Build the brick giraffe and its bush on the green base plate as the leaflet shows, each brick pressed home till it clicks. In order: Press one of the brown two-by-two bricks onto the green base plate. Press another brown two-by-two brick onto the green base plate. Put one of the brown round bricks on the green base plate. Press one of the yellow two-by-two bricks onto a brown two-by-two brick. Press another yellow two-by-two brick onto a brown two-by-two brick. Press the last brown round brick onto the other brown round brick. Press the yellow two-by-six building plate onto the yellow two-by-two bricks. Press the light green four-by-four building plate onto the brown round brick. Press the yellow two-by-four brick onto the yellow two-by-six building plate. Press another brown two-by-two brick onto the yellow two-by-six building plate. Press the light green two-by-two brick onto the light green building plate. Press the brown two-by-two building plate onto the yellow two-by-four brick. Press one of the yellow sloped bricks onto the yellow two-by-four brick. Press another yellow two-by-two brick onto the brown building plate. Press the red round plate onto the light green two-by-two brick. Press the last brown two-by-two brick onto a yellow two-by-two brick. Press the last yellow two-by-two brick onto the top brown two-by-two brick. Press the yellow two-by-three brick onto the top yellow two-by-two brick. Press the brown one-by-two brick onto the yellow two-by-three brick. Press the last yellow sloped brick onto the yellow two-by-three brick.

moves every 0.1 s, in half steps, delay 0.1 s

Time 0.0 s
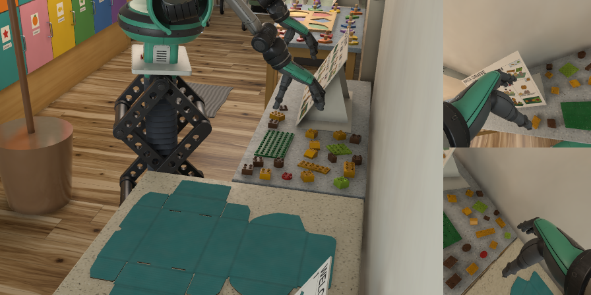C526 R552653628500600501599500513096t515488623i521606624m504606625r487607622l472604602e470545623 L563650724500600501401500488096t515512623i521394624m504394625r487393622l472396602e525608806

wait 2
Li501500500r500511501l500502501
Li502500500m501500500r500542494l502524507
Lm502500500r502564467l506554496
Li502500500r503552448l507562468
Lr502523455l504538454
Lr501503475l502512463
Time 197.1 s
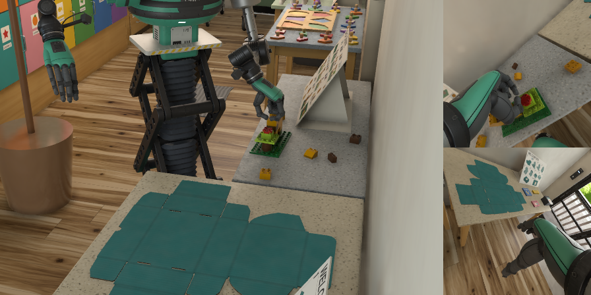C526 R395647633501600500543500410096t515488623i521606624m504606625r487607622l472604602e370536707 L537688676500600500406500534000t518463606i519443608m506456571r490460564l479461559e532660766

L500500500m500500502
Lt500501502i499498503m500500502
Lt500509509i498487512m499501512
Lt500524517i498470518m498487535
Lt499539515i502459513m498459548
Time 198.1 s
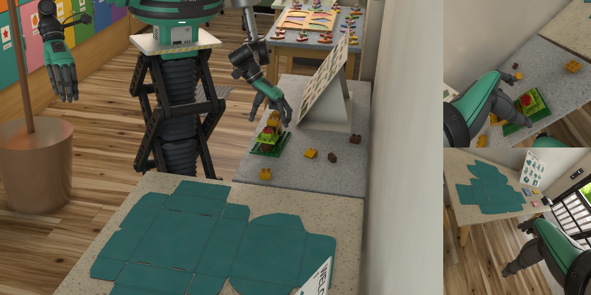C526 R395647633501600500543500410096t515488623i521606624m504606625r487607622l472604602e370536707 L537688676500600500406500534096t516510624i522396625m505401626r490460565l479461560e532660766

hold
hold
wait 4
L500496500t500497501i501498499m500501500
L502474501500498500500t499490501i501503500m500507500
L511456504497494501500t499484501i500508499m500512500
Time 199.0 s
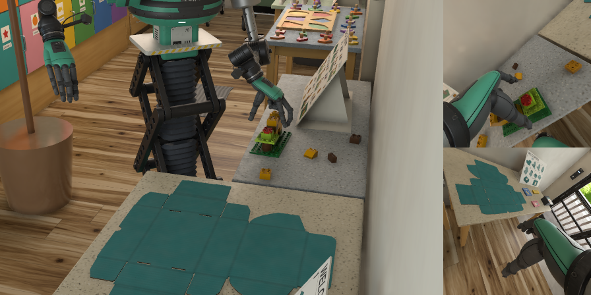C526 R395647633501600500543500410096t515488623i521606624m504606625r487607622l472604602e370536707 L537687676500600500406500534096t516511624i523400626m506394625r490460565l479461560e532660766

L545464514495482502500i500507499m500512500
L581484523492470502500t500489500m500512500
L599504528487458502500t500495500i500506499m500512500
L603516529486450501500i500504500m500506500e508500518
L602522530484442500500t501490500i500504500l500500499e505500512
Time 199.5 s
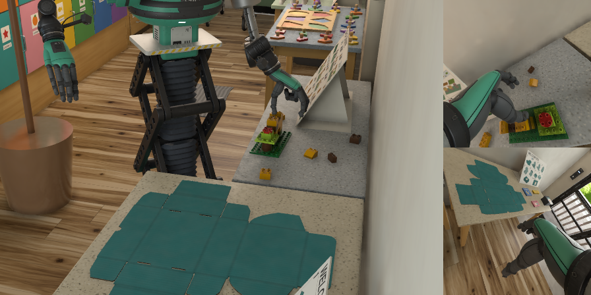C526 R395647633501600500543500410096t515488623i521606624m504606625r487607622l472604602e370536707 L555682681499600492400500508066t515493624i523411625m506414625r490460565l479461560e534660768

L602524530483438497500t500498500m500502500l500499500
L601526529482436495500t500497500i500505500m500504500l500499500
L599524528482434492500l500500501
L599524528483434490500t500498500i500501500m500501500
L600526527484436488500t501486499i500505500m500506499r500499498l500500498e510494471
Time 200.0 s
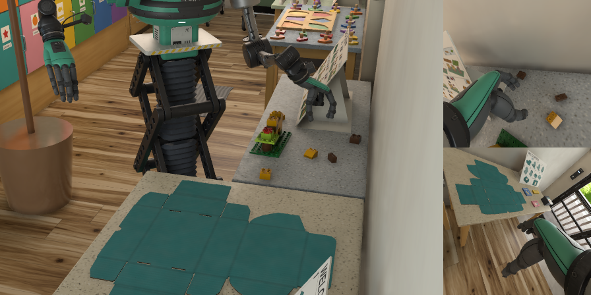C526 R395647633501600500543500410096t515488623i521606624m504606625r487607622l472604602e370536707 L580688687509597480409500458057t515489625i523416625m506417625r490460566l479460560e533660768

L600528527486440488500t500501500i500501500m501500500r500500501l501500500e517490466
L598528526488446489500t500503500m500499500r500500501e522486462
L588528522492454491500l500500501
L574530519496464491500m500499500
L549534511497478494500e526486483
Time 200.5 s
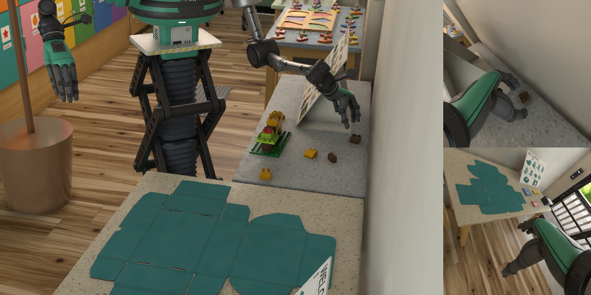C526 R395647633501600500543500410096t515488623i521606624m504606625r487607622l472604602e370536707 L608696695531593479445499416055t515488624i523418625m506418625r490460566l479461560e538657759

L524532507498488496500e525490496
L510520503499494497500e515494502
hold
hold
hold
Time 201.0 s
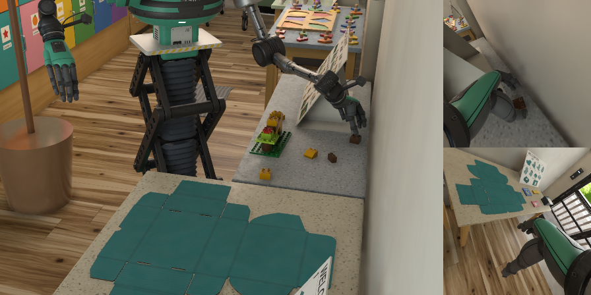C526 R395647633501600500543500410096t515488623i521606624m504606625r487607622l472604602e370536707 L614702696536591481452500412055t515488624i523418625m506418625r490460566l478461560e542655757

hold
hold
L494518503t500495500i500505500m500505500
L488534505
L490540506t500495500i500505500m500505500
L495536504t500496500i500505500m500505500
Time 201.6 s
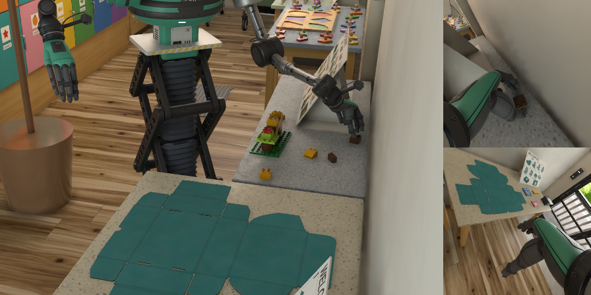C526 R395647633501600500543500410096t515488623i521606624m504606625r487607622l472604602e370536707 L612706697536591481452500412047t515484625i523422626m506422625r490460566l478461560e541655757

L497524501t500496500i500505500m500505500
L500510500t500496500i500505500m500505500
L500504500t500496500i500505500m500504501
Lt500496500i500505500m500504501
Lt500496500i500505500m500505500
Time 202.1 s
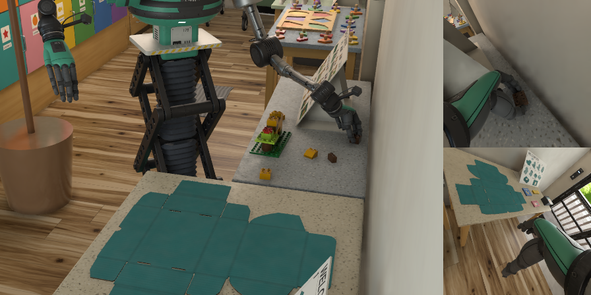C526 R395647633501600500543500410096t515488623i521606624m504606625r487607622l472604602e370536707 L612710697536591481452500412035t515479625i523429626m507427625r490460566l478461560e540655757

Lt500495500i500505500m500505500
Lt500495500i500506500m499506500
Lt499500500i500501500m499505500
L498500499i500500499m499502500
L498478499499502502500t501486497i499507498m499505498r500500499l500500499
